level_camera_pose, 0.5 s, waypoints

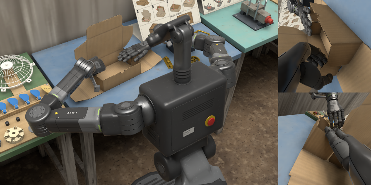R 20 1204 1444, -33 86 -39, -72 -49 -49, 30, tips 54 104 75, 27 143 97, 4 154 102, -18 145 98, -39 123 85. L -184 1153 1320, -39 78 49, -78 1 -62, 27, tips 16 -26 124, 21 -68 126, 4 -69 125, -12 -75 122, -28 -70 110. Base. Camera 1211, 2 69 72, 100 -3 0
R505801611467586461428451451030t500500500i500500500m500500500r500500500l500500500 L454788580461578549422501438027t500500500i500500500m500500500r500500500l500500500 B500500500

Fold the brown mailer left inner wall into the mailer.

R505803611469587461427452451029t501501500i500499500l499497503 L456778578462579548422501438033t499505500i500496500m500496500r500503500l500495500
